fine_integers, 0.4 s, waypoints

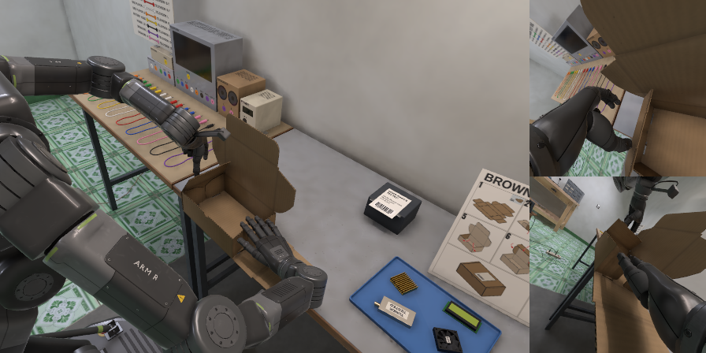R 428 -249 798, 14 52 -84, 19 82 54, 29, tips 55 104 75, 27 143 97, 5 153 103, -18 145 98, -40 124 84. L 455 43 931, 3 2 -100, -71 -70 -3, 71, tips 14 -4 125, 24 -90 125, 7 -91 125, -10 -41 66, -21 -39 59. Base. Camera -13 -678 1555, 57 55 -61, 72 -69 6
42798,-24875,79769,3384,29227,8462,2949,5547,10364,7457,2689,14348,9696,455,15278,10251,-1815,14492,9756,-3976,12404,8365,45487,4259,93139,-28667,12059,-224,7142,1391,-397,12467,2356,-9029,12550,656,-9050,12510,-980,-4072,6629,-2112,-3885,5945,0,0,0

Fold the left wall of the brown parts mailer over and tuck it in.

42382,-24976,78630,3344,29584,7919,2514,5557,10358,7459,3167,13390,10610,429,15271,10254,-2087,13979,10282,-4001,11980,8772,45279,685,90367,-27981,11599,-713,7303,1609,-278,12366,2359,-9020,12550,657,-8984,12502,-983,-4075,6645,-2088,-3886,5945,-3,3,-1
